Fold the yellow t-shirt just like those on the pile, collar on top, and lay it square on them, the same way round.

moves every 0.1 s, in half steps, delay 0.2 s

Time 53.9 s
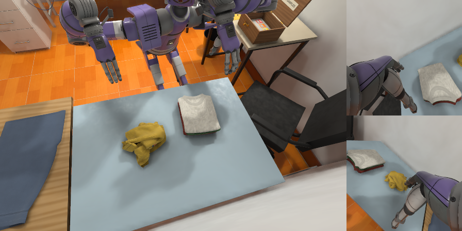C562 R443627376500600500545500411096t515488623i521606624m504606625r487607622e389629434 L550615377500600500456500590096t515512623i521394624m504394625r487393622e600586440

hold
B500499500
B500496499
B499492497
B498489495
B498485494
B498481493
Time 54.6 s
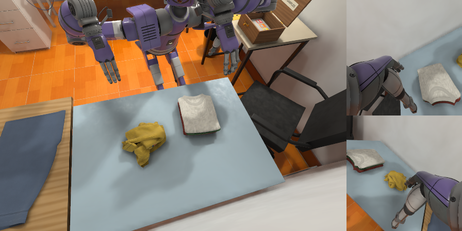C562 R440627376500600500544500410096t515488623i521606624m504606625r487607622e386629434 L548615376500600500456500590096t515512623i521394624m504394625r487393622e597586438

B498477492
B497474490
B497472489
B496469488
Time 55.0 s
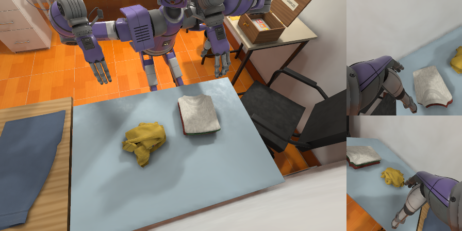C562 R430627374500600500542500409096t515488623i521606624m504606625r487607622e376629433 L537615372500600500458500591096t515512623i521394624m504394625r487393622e587586433

B496467488
B496465487
B496465487
B496463486
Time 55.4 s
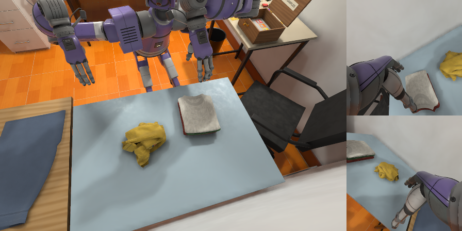C562 R412627372500600500539500408096t515488623i521606624m504606625r487607622e361629433 L520615366500600500462500592096t515512623i521394624m504394625r487393622e572586425

B495462485
B495461485
B495460485
B496461486
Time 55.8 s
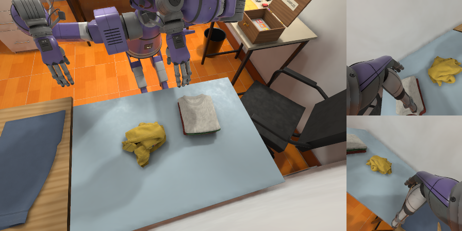C562 R392627371500600500535500406096t515488623i521606624m504606625r487607622e343629434 L500615360500600500466500594096t515512623i521394624m504394625r487393622e553586416

B496463486
B496464486
B496465487
B496467488
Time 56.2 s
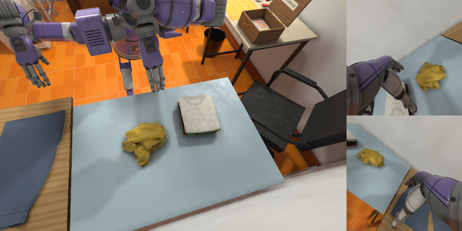C562 R371627370500600500531500405096t515488623i521606624m504606625r487607622e325629435 L478615354500600500470500595096t515512623i521394624m504394625r487393622e535586408

B496469488
B496472489
B497475490
B498478492
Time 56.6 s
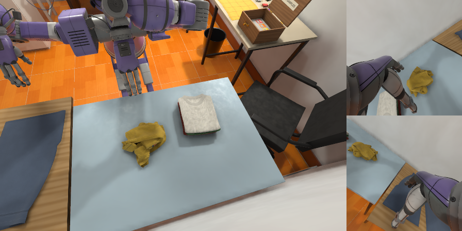C562 R353627370500600500527500404096t515488623i521606624m504606625r487607622e311629437 L460615350500600500473500596096t515512623i521394624m504394625r487393622e519586403

B498481493
B498484494
B499487495
B499491497
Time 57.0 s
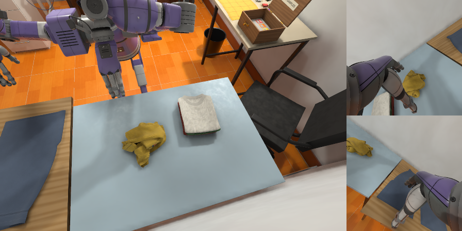C562 R342627371500600500525500403096t515488623i521606624m504606625r487607622e301629438 L447615348500600500476500597096t515512623i521394624m504394625r487393622e509586399

B499495498
hold
hold
hold
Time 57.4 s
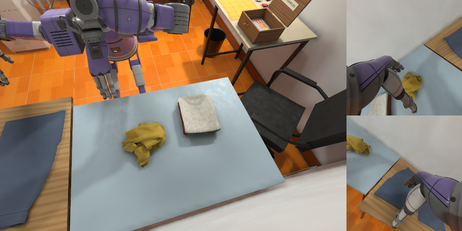C562 R338627371500600500524500403096t515488623i521606624m504606625r487607622e299629439 L443615348500600500476500597096t515512623i521394624m504394625r487393622e506586398

hold
hold
hold
R517504492499496499500r500499500 L511500503500502500500
R536510482497490497500t500502501i500498501m500497500r500497500 L524502504500506500500
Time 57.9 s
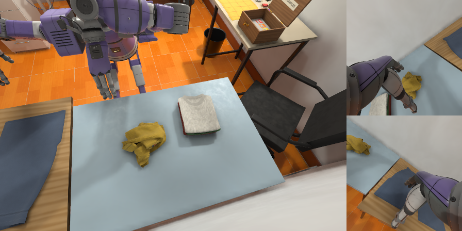C562 R338627371500600500524500403096t515488623i521606624m504606625r487607622e299629439 L443615348500600500476500597096t515512623i521394624m504394625r487393622e506586398

R555516474496484496500t500507502i500496501m500498500 L540502506500510500500
R570520465494478494500t500502501i500498501m500498500 L548504509500512500500
R575522463494476494500t500505501i500496501m500498500r500498500 L552502510500514500500
R578524463494476494500t500501500m500497500r500498500 L554504509500514500500
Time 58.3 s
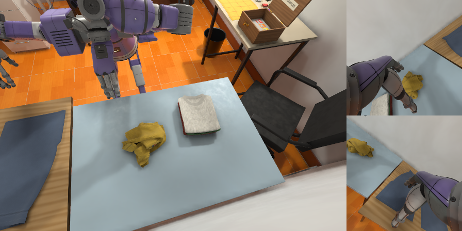C562 R347630367502600498532497405096t515492624i521602625m504604625r488604622e298628433 L449615349500600500482500598096t515512623i521394624m504394625r487393622e513589402

R580524461494478494500t500503501m500499500r500497500 L554504509500512500500
R577522461493478493500t500511502i500494501m500497500r500496500 L552502510500512500500
R575522463493476493500t500502500i500498500m500496500 L552502510500514500500e542516537
R575522463494476494500t500507501i500496501r500497500 L552504510500514500500
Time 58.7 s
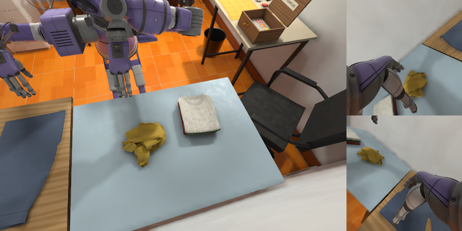C562 R364635358507600495548492413091t515495625i521599626m504602625r488601622e299625422 L461616351500600499491501600096t515512623i521394624m504394625r487393622e524595408

R577522461494478494500t500494498i500502499 L554504512501512499500
R578524460493478493500t500499499i500499499m500496500r500497500 L554504509503512500500
R577524461493478493500t500499499 L552502510501514501500
R577522461493476493500t500503499i500497499m500495500r500496500 L552502510500514500500
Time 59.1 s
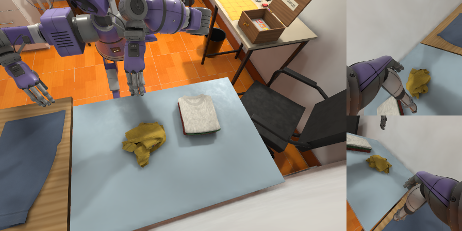C562 R381639350512599492562486423083t515499625i521596626m504598625r488597622e302622409 L472616353501600500501500600096t515512623i521394624m504394625r487393622e532599416

R575522463493476493500t500505500i500497500m500498500 L552502510500512500500
R577522461492478494500t500516501i500491501m500495500r500496500 L554504509500512500500
R575522463494478494500t500501500i500499500m500499500 L554504509500514500500
R574522461494478494500t500509500i500494500m500496500r500497500 L551504509500514500500
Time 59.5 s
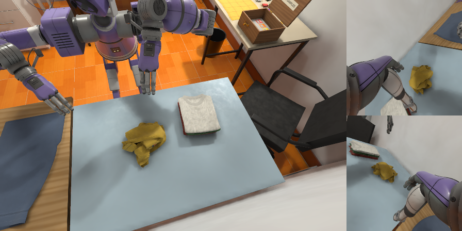C562 R398644341519598490574480436076t515502625i521593625m504593625r488593622e309621394 L483617356500600500511500599096t515512623i521394624m504394625r487393622e538605424

R575524460494478494500t500496499i500501499m500498500 L552504510500512500500
R577522461493478493500t500504500i500497500m500497500r500497500 L552504510500512500500e515510536
R577522461493476493500t501515499i500491500m500493500e551490444 L552502510501512499500
R577522461493476493500t500501500i500497500m500496500r500496500 L552502510500514500500
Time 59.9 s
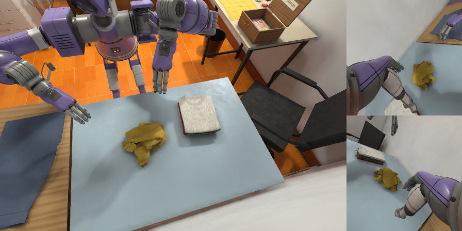C562 R414649333524597490583474450066t515508625i521588625m504590625r488590622e318621381 L495618358500600500521500598096t515512623i521394624m504394625r487393622e542609431

R577522461493478493500t500503500i500496500m500497500 L552504510501514501500
R575524463494478494500t499492500i500502500r500497500e563506450 L552504510501512501500
R561516468493482496500e554502461 L541502507500510500500
R543510478494488497500 L528502506500508500500
